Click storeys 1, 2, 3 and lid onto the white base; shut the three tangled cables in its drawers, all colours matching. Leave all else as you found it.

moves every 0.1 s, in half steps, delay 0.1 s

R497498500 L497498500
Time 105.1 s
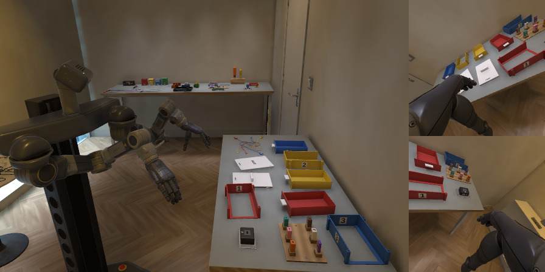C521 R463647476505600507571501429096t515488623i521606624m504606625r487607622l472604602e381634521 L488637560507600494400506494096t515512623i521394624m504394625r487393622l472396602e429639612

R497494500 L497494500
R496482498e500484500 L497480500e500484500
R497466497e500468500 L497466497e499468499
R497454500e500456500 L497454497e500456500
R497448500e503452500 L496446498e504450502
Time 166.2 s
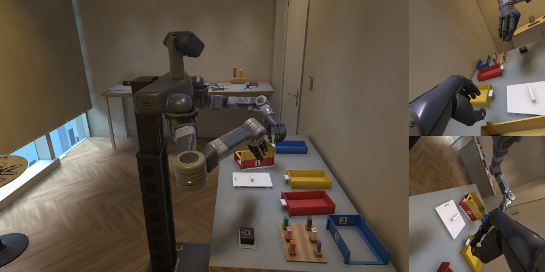C521 R555629510541589518484487598007t508525623i518530616m504564626r488547622l472548609e490595423 L589640579500594465456532584032t515477625i521429625m504429626r487429621l472427609e518608667

R478480400500514500500e407506502 L539542442501464499500
R478478400500514500500e411506507 L533548450501468499500
R478478400499514501500e422502510 L521540464499478499500
R478480400499514501500e433502513 L515528478499486499500
R479480404499514501500e444500514 L507516490501492499500
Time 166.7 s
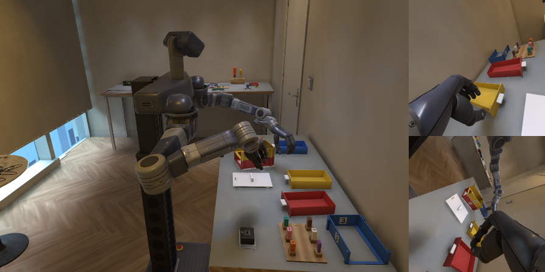C521 R550624484543589513496487599007t508525623i518530616m504564626r488547622l472548609e463597424 L598650566509594466436531570032t515477625i521429625m504429626r487429621l472427609e529603662

R480482414499514501500e457496513
R487486436500510500500e474492508
R492490459500506500500e487496504
R495494480
hold
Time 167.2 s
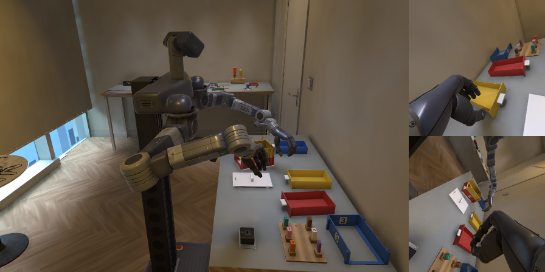C521 R545619463544590509507487599007t508525623i518530616m504564626r488547622l472548609e452597427 L599652565510594467434531568032t515477625i521429625m504429626r487429621l472427609e531602661

hold
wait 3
L497500503
R498500504
hold
hold
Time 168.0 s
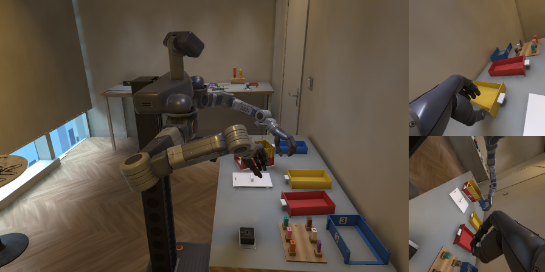C521 R545619463543590509507487599007t508525623i518530616m504564626r488547622l472548609e452597427 L599652565510594467434531568032t515477625i521429625m504429626r487429621l472427609e530602662

L499498501
hold
B500497496
B501490483
B502480465
B503472450
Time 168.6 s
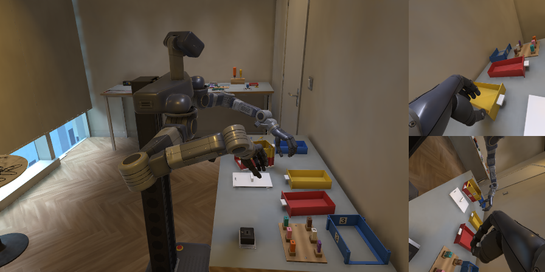C521 R544619461544590507509488599007t508525623i518530616m504564626r488547622l472548609e449597425 L600652561509594466435531569032t515477625i521429625m504429626r487429621l472427609e533602658

B504466442
B504464439
B503466442
B502472451
B501480466
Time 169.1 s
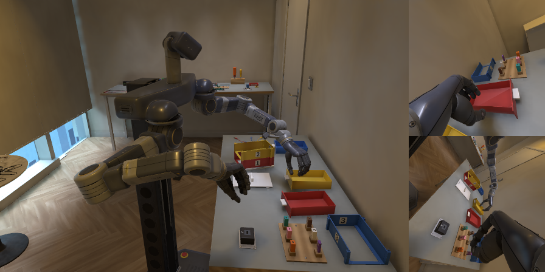C521 R524620429544590499528487595007t508525623i518530616m504564626r488547622l472548609e422597413 L598652517503594466450531581032t515477625i521429625m504429626r487429621l472427609e553602623

B501491483
hold
hold
hold
hold
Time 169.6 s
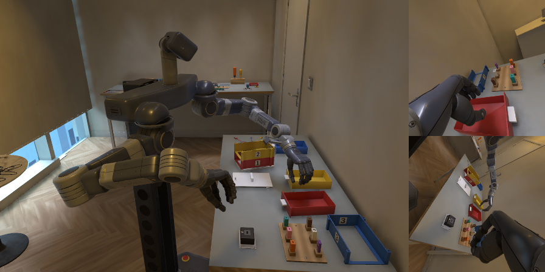C521 R513619419544590495536487592007t508525623i518530616m504564626r488547622l472548609e413597411 L595652500500594466457531585032t515477625i521429625m504429626r487429621l472427609e557602612

hold
hold
hold
hold
L506500486500492500500
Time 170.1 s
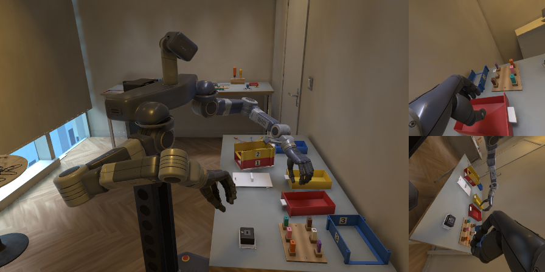C521 R513620418544590495536487592007t508525623i518530616m504564626r488547622l472548609e413597411 L595652499500594466457531585032t515477625i521429625m504429626r487429621l472427609e558602612

L510500466500484500500
L512498445500478500500
L517498433500472500500
L523498424500466500500
L525498422500464500500e520564407
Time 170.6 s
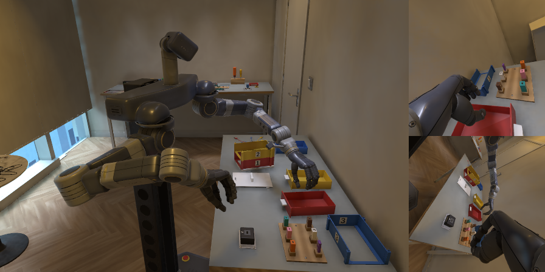C521 R513620418544590495536487592007t508525623i518530616m504564626r488547622l472548609e413597411 L598652488505594467444530577032t515477625i521429625m504429626r487429621l472427609e564605602

L526498419500462500500e521546396
L524498417500462500500
L524498417500464500500
L526498419501464499500
L524500420503462500500e503490377
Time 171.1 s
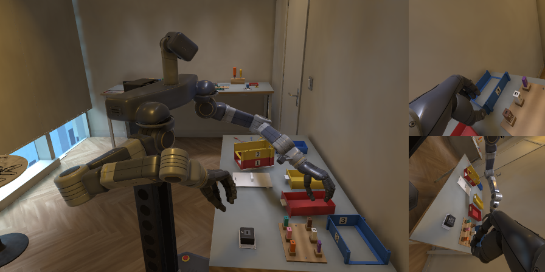C521 R513620418544590495536487592007t508525623i518530616m504564626r488547622l472548609e413597411 L605652467514594470423530556032t515477625i521429625m504429626r487429621l472427609e569617573

L524502420501462501500e495480374
L521514431500468500500e484486389
L515528448501474499500e476494410
L510536469500484500500e480502440
L505534487499494499500
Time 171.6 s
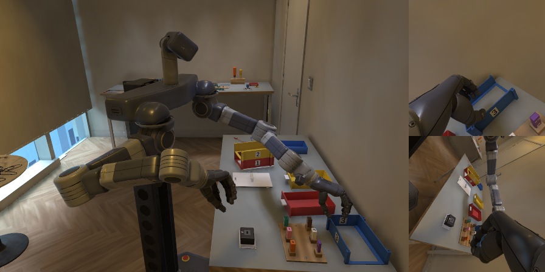C521 R513620418544590495536487592007t508525623i518530616m504564626r488547622l472548609e413597411 L612655446522595478409528529032t515477625i521429625m504429626r487429621l472427609e566614543

L500522500
L498508504
hold
L499500501
hold
